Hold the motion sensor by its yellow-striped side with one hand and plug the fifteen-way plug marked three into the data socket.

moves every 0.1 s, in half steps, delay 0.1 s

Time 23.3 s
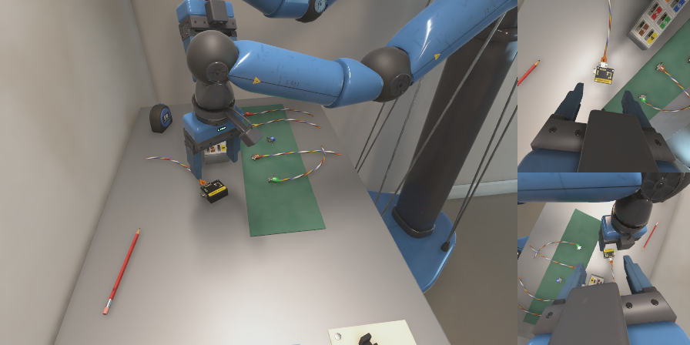C540 R484564399514586451424478439070e533547472 L480601379488598517580500560072e560562395

hold
hold
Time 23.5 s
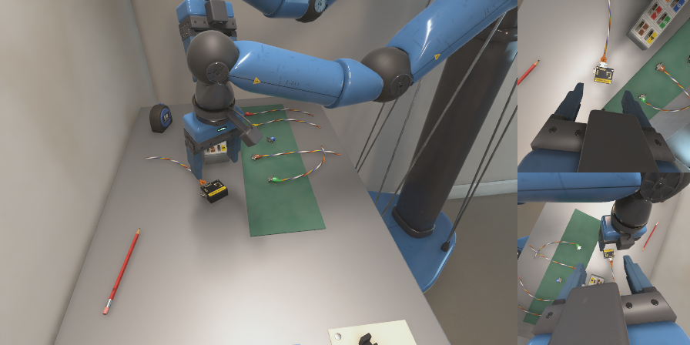C540 R484564399514586451424478439070e533547472 L480601379488598517580500560072e560562395

L500500500
hold
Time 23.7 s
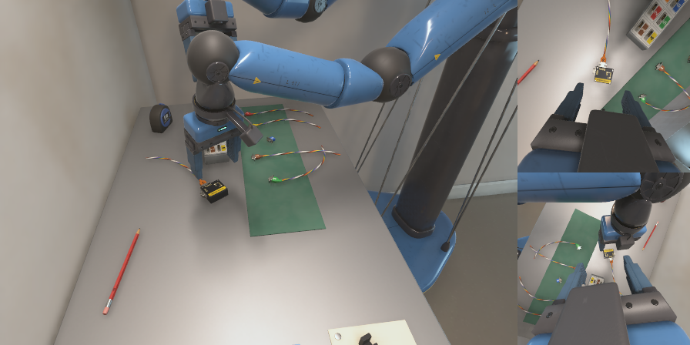C540 R484564399514586451424478439070e533547472 L480601379488598517580500560072e560562395

hold
hold
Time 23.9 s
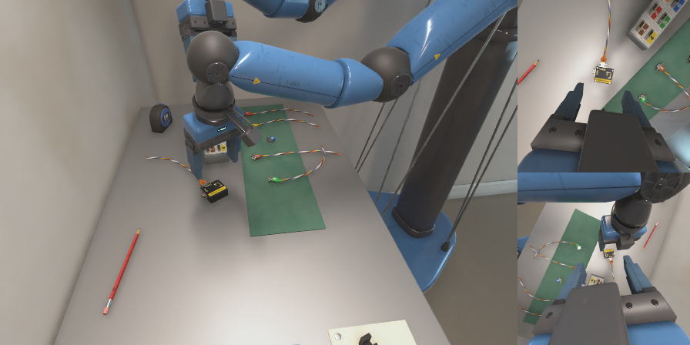C540 R484564399514586451424478439070e533547472 L480601379488598517580500560072e560562395

done
